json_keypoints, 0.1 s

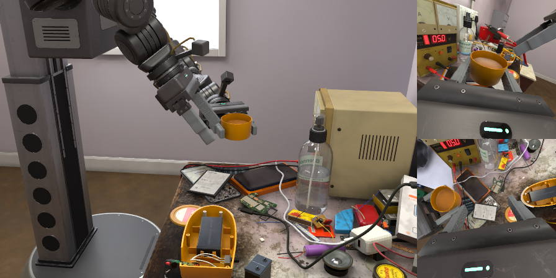R 456 -420 146, 60 0 -80, 1 -100 1, 91. L 503 -315 102, 39 -92 -5, -92 -39 0, 64. Camera 538 -1134 412, -11 92 -38, 99 12 0
{"right": {"points": [383.7, -420.0, 241.6, 455.8, -364.7, 145.6, 456.7, -475.4, 146.3]}, "left": {"points": [456.5, -205.0, 108.3, 464.4, -331.8, 101.7, 541.9, -299.0, 101.8]}}

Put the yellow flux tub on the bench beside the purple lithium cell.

{"right": {"points": [401.3, -384.7, 260.4, 464.2, -318.4, 164.9, 481.5, -427.8, 164.6]}, "left": {"points": [456.3, -204.8, 108.7, 468.8, -329.6, 102.2, 537.1, -300.7, 102.4]}}
